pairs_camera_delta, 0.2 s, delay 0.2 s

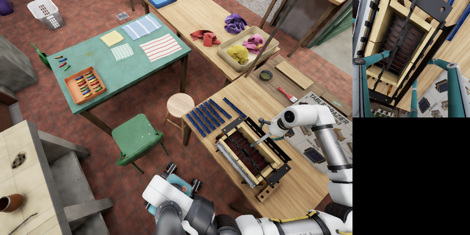R 476 116 822, 3 42 90, 82 -53 22, 89, tips 0 -72 199, 29 29 198, -27 29 199. Base. Camera 974, -1 -41 -91

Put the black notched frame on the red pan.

position x=-2 y=+5 z=+1 rotation rx=-0.8 ry=-0.6 rz=-0.2 grip=-15 thumb thumb_x=+0 thumb_y=+56 thumb_z=-6 index index_x=-9 index_y=-39 index_z=-6 middle middle_x=+11 middle_y=-39 middle_z=-8 | base forward=+0 left=+0 turn_left=+0.0
